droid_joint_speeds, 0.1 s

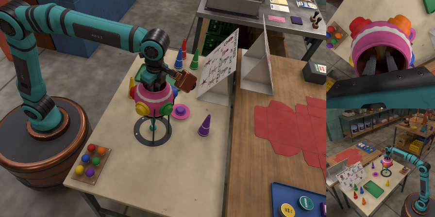R joints 36 12 80 0 88 24, 643 -420 291, 0 0 -100, 87 50 0, 29. Base. Camera 440 -1004 928, 25 59 -77, 94 -33 6

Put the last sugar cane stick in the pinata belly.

[-0.08, 0.05, -0.41, 0.00, 0.38, 0.09, 0.70, 0.000, 0.000, 0.00]
